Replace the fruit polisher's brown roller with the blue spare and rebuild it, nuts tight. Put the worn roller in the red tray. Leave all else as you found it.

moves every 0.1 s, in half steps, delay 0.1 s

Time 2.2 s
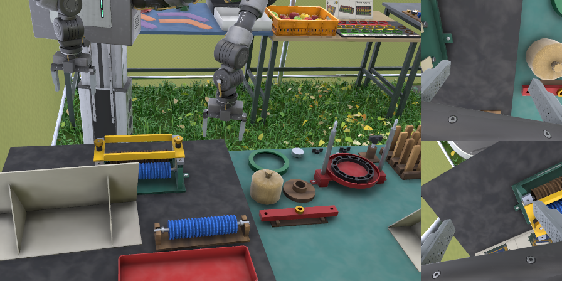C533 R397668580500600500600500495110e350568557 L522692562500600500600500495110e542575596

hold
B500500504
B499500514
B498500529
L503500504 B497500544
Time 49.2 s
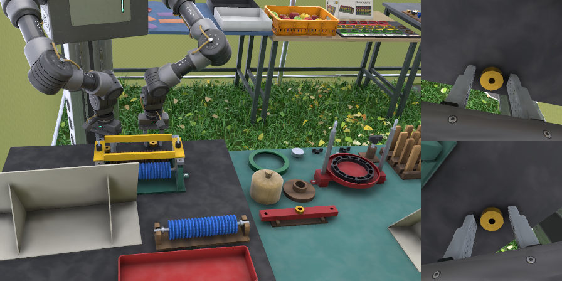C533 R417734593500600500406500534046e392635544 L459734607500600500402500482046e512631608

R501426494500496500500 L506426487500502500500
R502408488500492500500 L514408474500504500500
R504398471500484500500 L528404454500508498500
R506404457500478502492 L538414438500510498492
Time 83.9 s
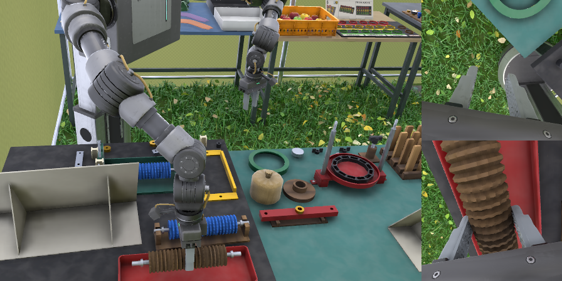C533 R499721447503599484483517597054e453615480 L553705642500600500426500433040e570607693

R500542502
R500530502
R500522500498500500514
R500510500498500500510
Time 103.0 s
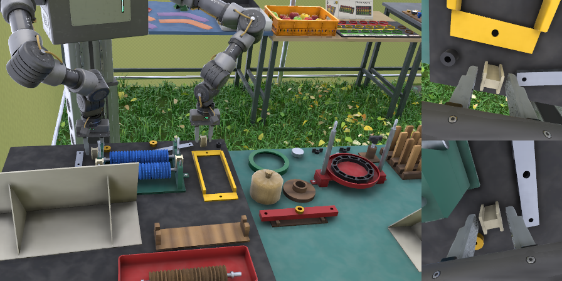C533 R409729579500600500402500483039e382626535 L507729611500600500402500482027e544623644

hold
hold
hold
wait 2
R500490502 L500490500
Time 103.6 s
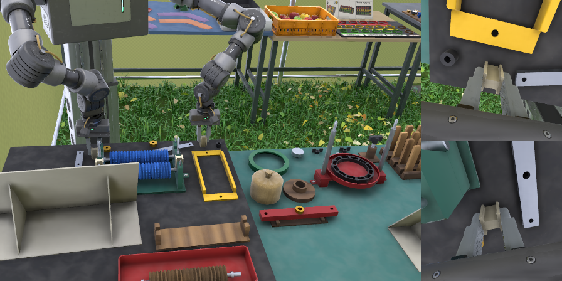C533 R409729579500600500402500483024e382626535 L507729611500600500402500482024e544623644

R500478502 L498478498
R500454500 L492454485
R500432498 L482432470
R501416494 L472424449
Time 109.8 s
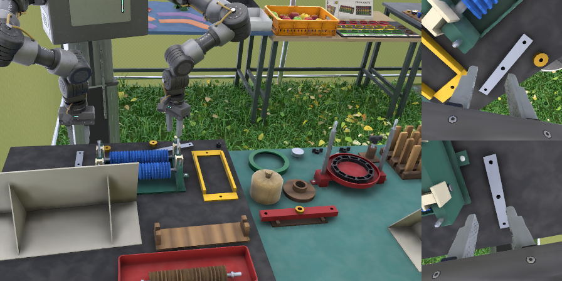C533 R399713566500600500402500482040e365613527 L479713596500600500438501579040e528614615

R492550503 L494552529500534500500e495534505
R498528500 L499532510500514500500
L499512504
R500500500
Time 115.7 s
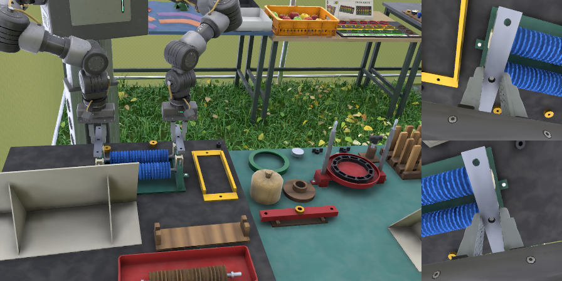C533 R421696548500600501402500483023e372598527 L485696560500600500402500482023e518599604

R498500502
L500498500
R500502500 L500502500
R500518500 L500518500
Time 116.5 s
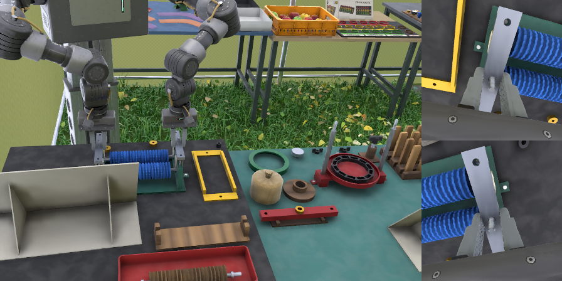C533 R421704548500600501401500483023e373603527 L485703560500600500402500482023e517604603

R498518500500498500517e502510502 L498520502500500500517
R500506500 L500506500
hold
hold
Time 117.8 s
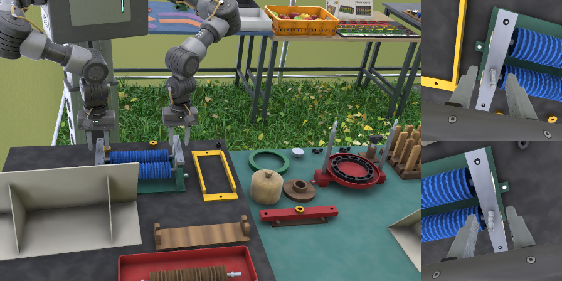C533 R421701548500600501402500482040e373602527 L486698560500600500402500482040e517603604

R486448502 L561430513500500500490
R476452501500500500500 L583460518e544462542
R468458501 L596488520
R458468500 L600514522
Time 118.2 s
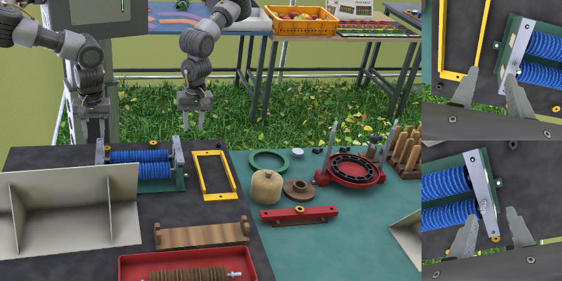C533 R416689549500600500402501482040e367592526 L502686563500600500402500482030e528592612

R450480503 L596528520
R446486502 L592538519
R446492502 L585548518500502498500
R450502501 L575564517
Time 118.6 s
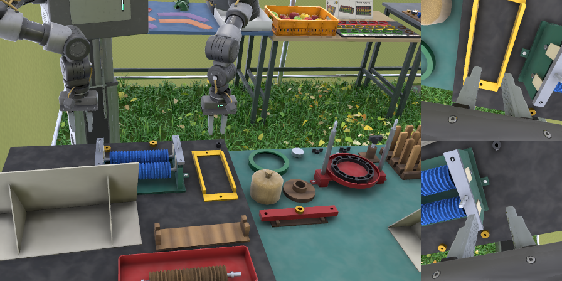C533 R407686549500600500402500482040e360590524 L519692566500600500402500482030e533594618

R458510502498502500500 L563574513
R472516502 L540570508
R486516500500500500500 L519558503
L504532499
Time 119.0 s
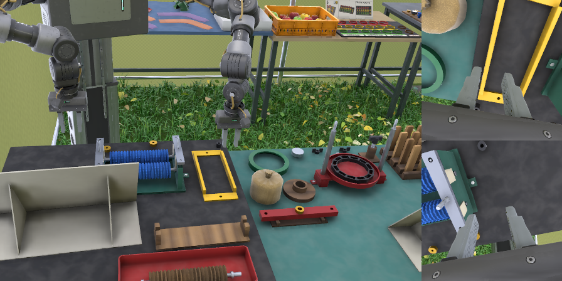C533 R400689550500600500402500483040e352592523 L530708568500600500402500483030e534605620

R498504500 L500512500
hold
hold
hold
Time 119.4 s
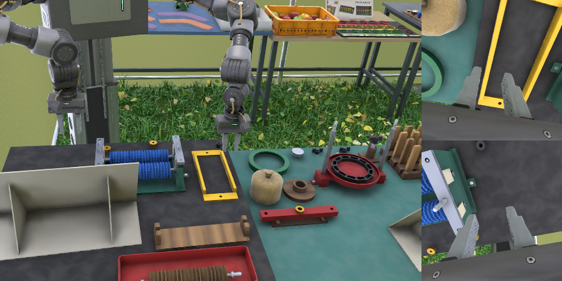C533 R399689550500600500402500483040e352593523 L530709568500600500402500483030e533606620

L500528502
L500560502
L501588504
L502594502500498500500
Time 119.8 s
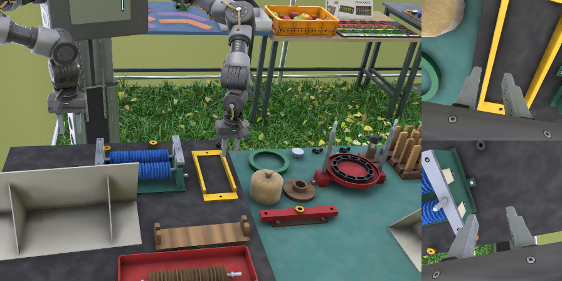C533 R399689550500600500402500482040e352593523 L530717569500600500402500482030e532610619

L500584502
L500564500
L500536500
L500518500
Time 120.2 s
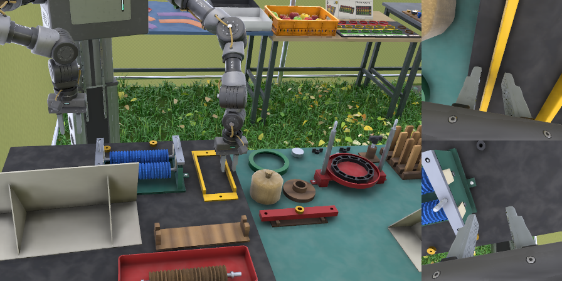C533 R400689550500600500402500482040e352593523 L531733569500600500402500482030e526623616

L500506500
hold
hold
L500498500500500500470
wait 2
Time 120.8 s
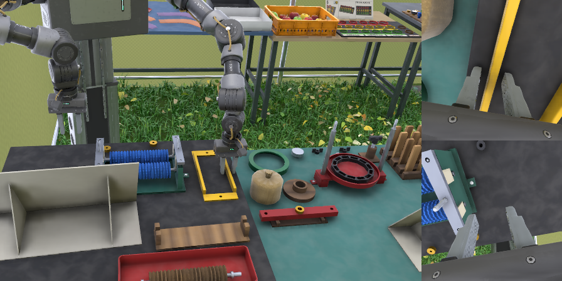C533 R399689550500600500402500482040e352593523 L531734569500600500402500482030e524625616

hold
hold
hold
hold
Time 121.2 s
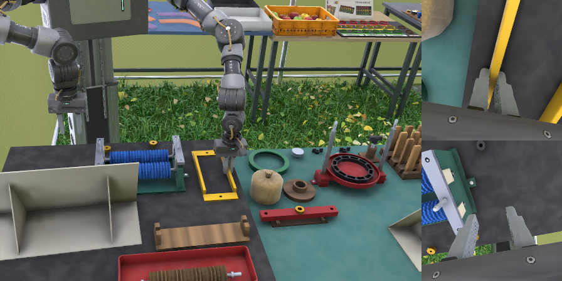C533 R399689550500600500402500482040e352593523 L531734569500600500402500482009e524625616

hold
L500492500
L500478500
L498444500
L494412501500498502500
L490390499500494502500
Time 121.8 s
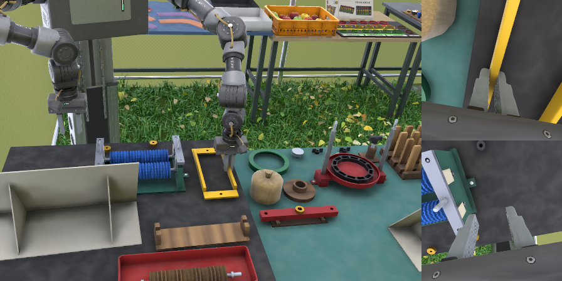C533 R400689550500600500402500482040e352593523 L531729569501600500402501482009e527621617

L482384499500490502500
L472386500500484500500
L461390498500478500500e517432508
L447396496500470502500e508436501
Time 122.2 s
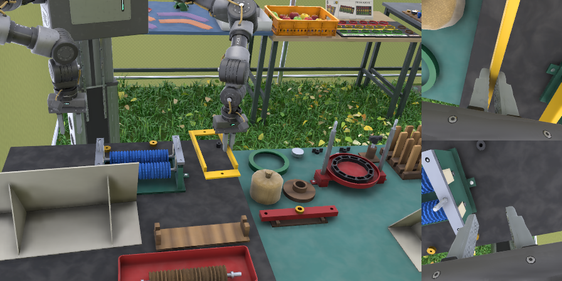C533 R400689550500600500402500482040e352593523 L527707569501600500403500475009e534606621

L433406498502464502500
L417422498502456502500e488452484
L402438496500448502500e478452473
L394456493500440502500e468458462
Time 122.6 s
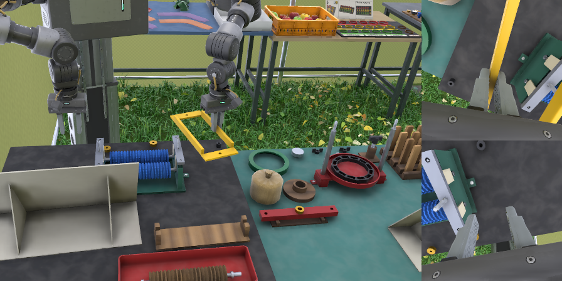C533 R400689550500600500402500482040e352593523 L515688569501600500412500452009e535594620

L388474494500438502500e457474454
L382492495500436502500e448482447
L382502495500436500500e446496445
L384504495500436500500e439508444
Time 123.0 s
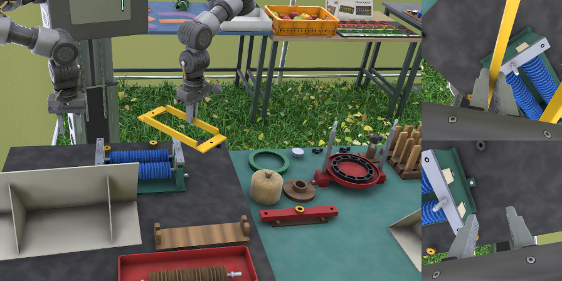C533 R399689550500600500402500482040e352592523 L489682568500600500446500416009e523588608

L384510497500436502500e433504445
L384512497500436502500e432506447
L388514494500438502500e426518450
L396524497500442502500
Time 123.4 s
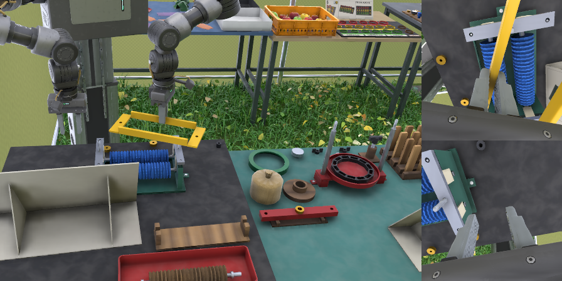C533 R399689550500600500402500482040e352593523 L466685567500600500489501401009e508590598

L413530496498452502500
L445528498498470500500
L480522501
L500510500
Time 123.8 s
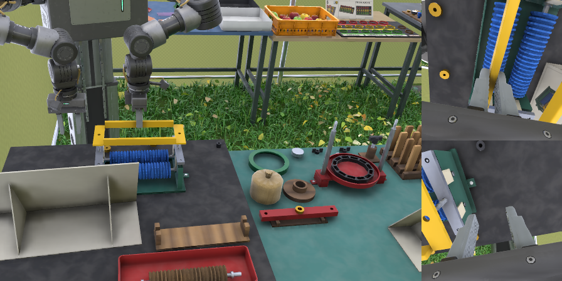C533 R399689550500600500402500482040e352593523 L451690567500600501517501401009e500596593

hold
hold
hold
hold
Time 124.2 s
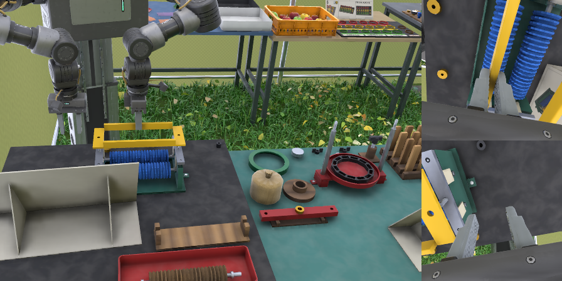C533 R400689550500600500402500482040e352593523 L451691567500600500517500402009e500597593

L498500500500498500500
L498502502
L498506502
L500506502500500498500
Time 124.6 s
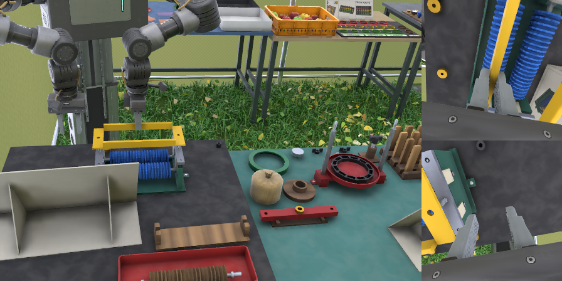C533 R399689550500600500402500482040e352593523 L451692567500600501518501402009e499598593

L500506500
L500506500
L500508500
L500508500
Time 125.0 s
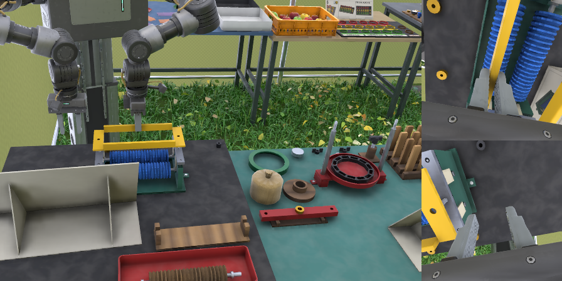C533 R399689550500600500402500482040e352593523 L451693567501600501518501402009e499599593

hold
hold
hold
L500514500
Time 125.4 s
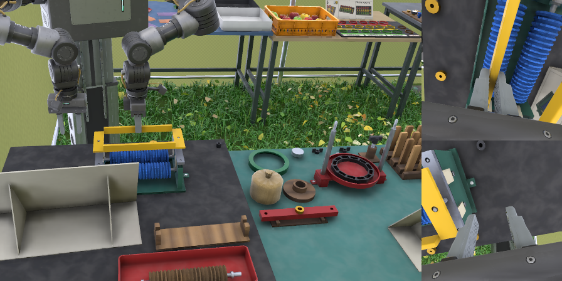C533 R399689550500600500402500482040e352593523 L451694567501600501518501402009e499600593

L500530500
L500538500
L500534500
L500526502
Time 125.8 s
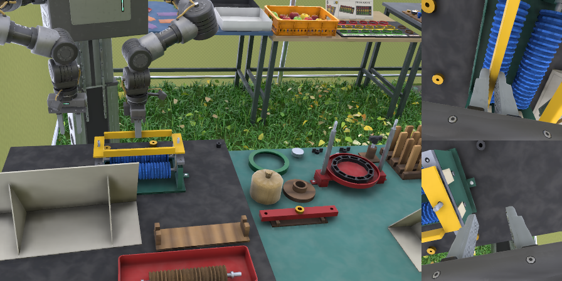C533 R399689550500600500402500482040e352593523 L451701567500600501518501402009e498605593

L500518500500500500521
hold
hold
L500500502
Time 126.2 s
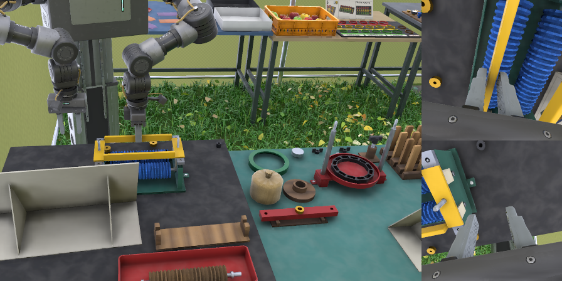C533 R399689550500600500402500482040e352593523 L451703567500600501518501402030e498607593

hold
hold
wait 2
R501506496500496500503 L500474500
R503514490500494500500 L505452503500504500500
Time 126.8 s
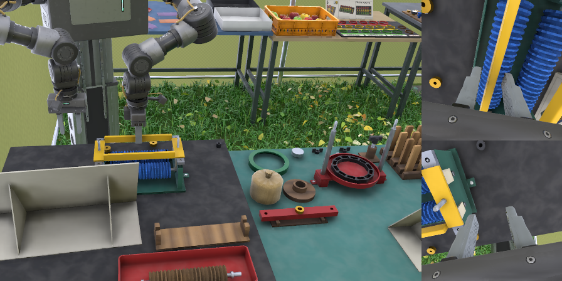C533 R400689549500600500402500481040e352593523 L451702567500600501518501402030e498606593

R504524483500490500500 L529448518500524500500
R505528479500488500495 L556464536500546500508e554454525
R506532475500484500500 L578486549500562500500
R508534475498482500500 L587508556500572500500
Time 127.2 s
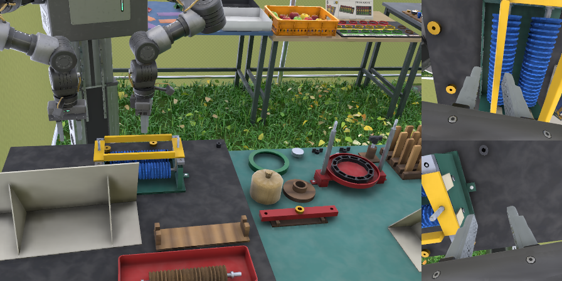C533 R400694546500600500403500475043e352596523 L458694572501600500496500400030e504599595

R508538473498482500500 L587522558500574502500
R508538471500482500500 L587526558500574502500
R506538471500482500500 L587528556500572500500
R504538471500482500500e504514501 L587532556500572500500e563502560
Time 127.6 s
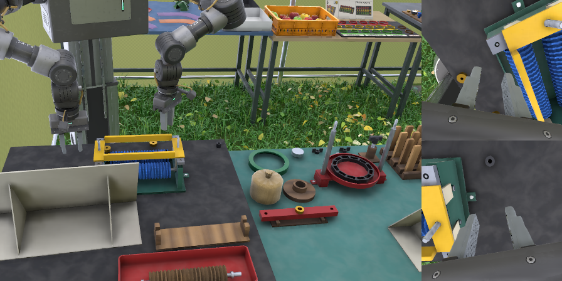C533 R402702540500600500407500462038e352601524 L476698583500600500447500415033e520597606

R506538473500482498500e508520503 L585534556500572500500
R508536471498482498500 L585534556500572500500
R506538471498482500500 L585534556500574500500e560524580
R506536471500482500500 L585534554500572500500e557534587
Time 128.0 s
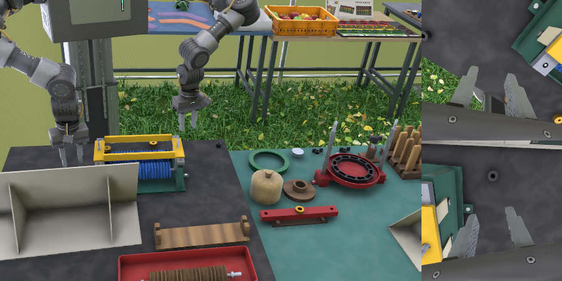C533 R403711533500600500414500449038e354606524 L496706595500600500409500458038e536599623

R508536473500484500500 L585538556500570500500e554540595
R506536475500484500500 L585540556500572500500e546536592
R505530477500486498500 L582540553500570500500e537532588
R505526481500488498500 L576542552500566500500e530524579
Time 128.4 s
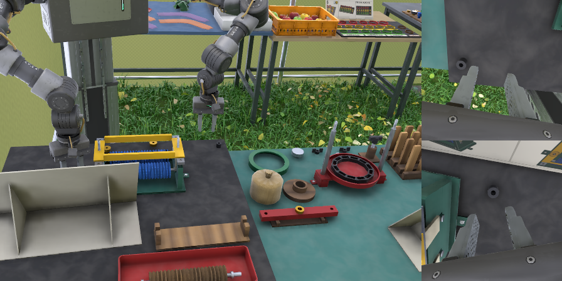C533 R404717529499600500419500441038e356609525 L512713605500600500400500500038e545605637

R502520486498490500500 L561540542500552498500
R503514490498492500500 L540534527500536498500
R501508492 L522522513500520500500
hold
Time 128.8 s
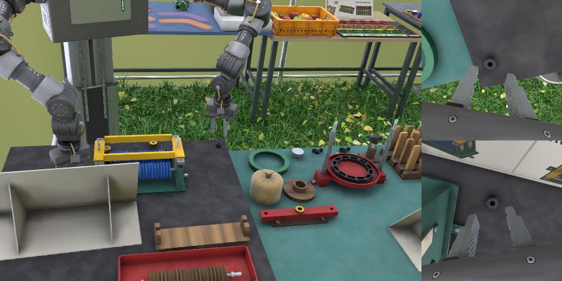C533 R405721526500600500424500436038e358612526 L523721612500600500406500533038e549610649

hold
hold
hold
R500530500 L498530500e497530507
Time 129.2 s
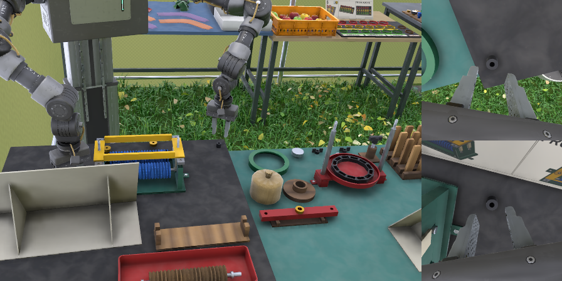C533 R405721526500600500424500436038e358612526 L523721612500600500406500534038e549610649

R500558498 L498558500e490554503
R498566500 L498566502
R500550498 L500552498
R500532500 L498532500
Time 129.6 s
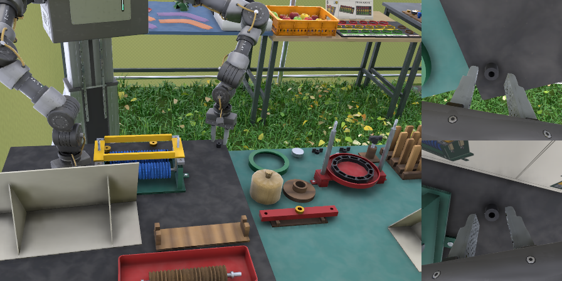C533 R405733525500600500423500436038e361620528 L523733612500600501406500534038e547619649

R498516500 L498516502
L500504502498500498500
R500502502
L500500500
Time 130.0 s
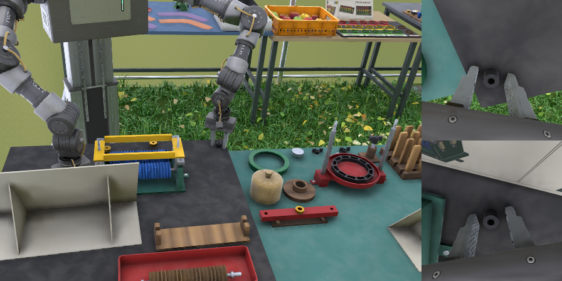C533 R404735525500600500424500436038e361621528 L523735612500600500406500534038e546621648

R500500500502500500462 L500500500500500500462
hold
R500500500500500500500
hold
